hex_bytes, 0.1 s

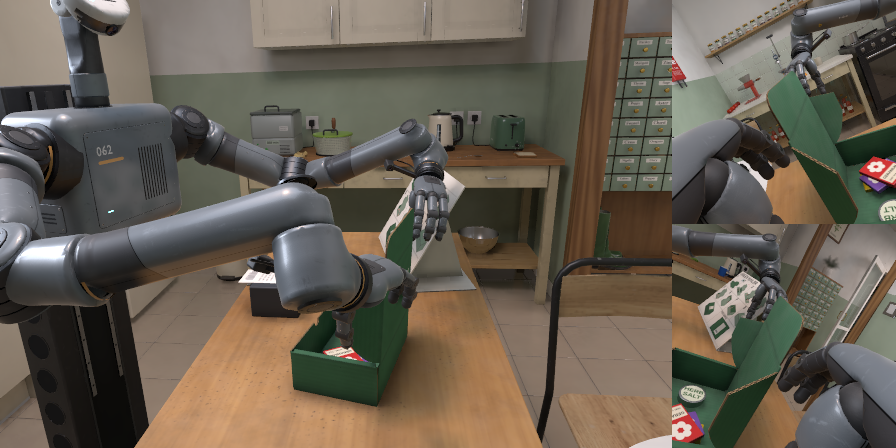R 34 319 598, 6 91 41, 62 -36 70, 79, tips 17 -1 123, 28 94 125, 6 95 125, -17 95 121. L 158 319 941, -21 91 -37, -5 37 93, 80, tips 17 2 124, 28 -95 125, 6 -95 125, -17 -95 121. Base. Camera 522, -1 30 95, 100 3 0

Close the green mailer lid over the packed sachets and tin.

7D981C80780F8BF88C2BD8008008008008008008008008008008008007D07F68087E38C3781299800800800800800800800800800800800800800800800
